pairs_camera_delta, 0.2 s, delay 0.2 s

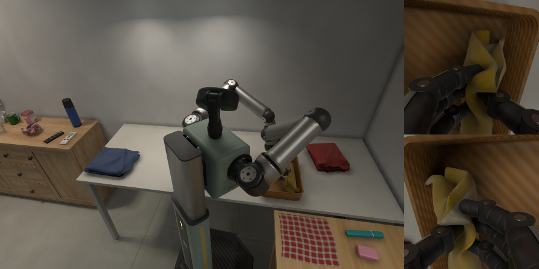R 458 237 1338, 40 76 52, -90 22 38, 4, tips 0 -17 144, 23 -3 143, 0 5 147, -23 -4 145. L 492 145 1460, 40 78 48, 90 -23 -38, 6, tips 0 14 144, 23 3 144, 0 -10 146, -23 -1 146. Base. Camera 1108, -7 -81 -58

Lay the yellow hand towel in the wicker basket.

R: position x=-25 y=+20 z=+20 rotation rx=+1.4 ry=-4.5 rz=+6.0 grip=-4 thumb thumb_x=+0 thumb_y=+20 thumb_z=-10 index index_x=+0 index_y=-4 index_z=-3 middle middle_x=+0 middle_y=-14 middle_z=-7 ring ring_x=+0 ring_y=-7 ring_z=-5 | L: position x=-25 y=+19 z=+20 rotation rx=+1.3 ry=-4.5 rz=+6.2 grip=-6 thumb thumb_x=+0 thumb_y=-21 thumb_z=-11 index index_x=+0 index_y=+7 index_z=-3 middle middle_x=+0 middle_y=+13 middle_z=-6 ring ring_x=+0 ring_y=+10 ring_z=-5 | base forward=+0 left=+0 turn_left=+0.0
